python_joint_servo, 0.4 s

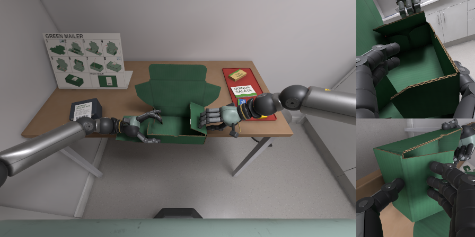R joints 90 64 -109 115 -30 18 58, 488 -120 896, 10 75 -65, 3 65 76, 33, tips 0 -26 144, 23 29 148, 0 25 147, -23 25 146. L joints 40 52 -67 88 -26 53 104, 497 88 867, -1 -100 -4, -92 2 -39, 75, tips 0 61 145, 23 -32 147, 0 -32 147, -23 -80 140. Torso joints 687. Base. Head 0 52. Camera 124 -1 1407, 62 0 -79, 0 -100 0
right.servo_j([1.568, 1.111, -1.903, 2.007, -0.521, 0.316, 1.020])
right.gripper.move(0.033)
right.move_thumb(0.000, -0.026, 0.144)
right.move_index(0.023, 0.029, 0.148)
right.move_middle(0.000, 0.025, 0.147)
right.move_ring(-0.023, 0.025, 0.146)
left.servo_j([0.706, 0.913, -1.176, 1.537, -0.462, 0.919, 1.819])
left.gripper.move(0.075)
left.move_thumb(0.000, 0.061, 0.145)
left.move_index(0.023, -0.032, 0.147)
left.move_middle(0.000, -0.032, 0.147)
left.move_ring(-0.023, -0.080, 0.140)
torso.move(0.687)
base.move(0.000, 0.000, 0.000)
head.move(-0.003, 0.909)

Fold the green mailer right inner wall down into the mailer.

right.servo_j([1.669, 0.981, -1.961, 2.035, -0.664, 0.153, 1.119])
right.gripper.move(0.036)
right.move_thumb(0.000, -0.028, 0.145)
right.move_index(0.023, 0.024, 0.147)
right.move_middle(0.000, 0.026, 0.147)
right.move_ring(-0.023, 0.026, 0.147)
left.servo_j([0.700, 0.900, -1.177, 1.514, -0.492, 0.929, 1.878])
left.gripper.move(0.074)
left.move_thumb(0.000, 0.060, 0.145)
left.move_index(0.023, -0.031, 0.147)
left.move_ring(-0.023, -0.059, 0.147)
torso.move(0.682)
base.move(0.000, 0.000, 0.001)
